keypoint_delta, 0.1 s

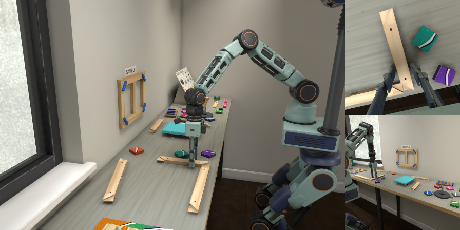R 97 535 1131, 1 100 -1, 24 1 97, 51. Base. Camera 1362, 0 28 96, 100 -1 0

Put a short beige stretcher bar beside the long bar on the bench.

R508485497489498457507503535
